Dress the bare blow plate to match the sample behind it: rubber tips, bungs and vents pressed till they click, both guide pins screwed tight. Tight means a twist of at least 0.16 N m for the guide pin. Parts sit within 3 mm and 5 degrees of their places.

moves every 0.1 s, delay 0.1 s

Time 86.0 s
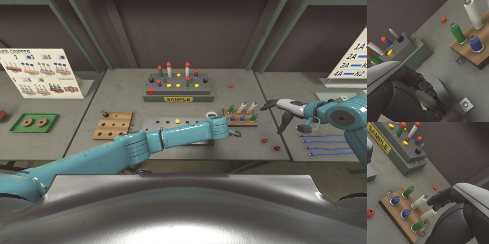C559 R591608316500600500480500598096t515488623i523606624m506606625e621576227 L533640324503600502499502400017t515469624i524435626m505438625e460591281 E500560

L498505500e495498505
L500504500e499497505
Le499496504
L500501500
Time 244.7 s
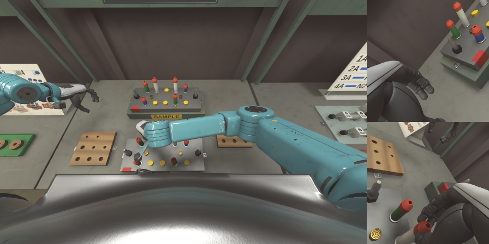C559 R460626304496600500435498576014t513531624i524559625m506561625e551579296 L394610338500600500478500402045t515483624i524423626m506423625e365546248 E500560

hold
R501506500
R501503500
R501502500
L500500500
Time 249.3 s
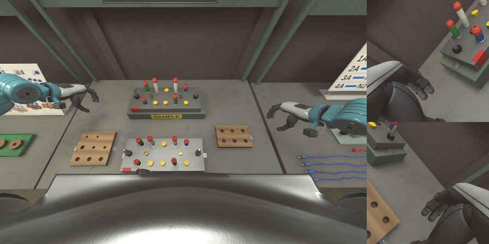C559 R595610314500600500479500598045t515516624i523577626m506577625e635532234 L394610337500600500478500402045t515483624i524423626m506423625e365546247 E500560

hold
hold
hold
hold
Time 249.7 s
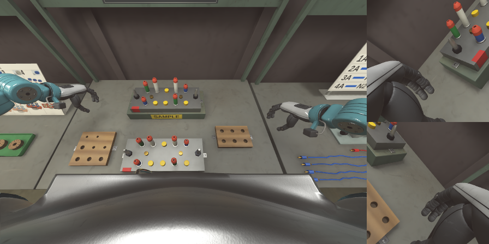C559 R596610314500600500479500598045t515516624i523577626m506577625e635532234 L394610337500600500478500402045t515483624i524423626m506423625e365546247 E500560

done
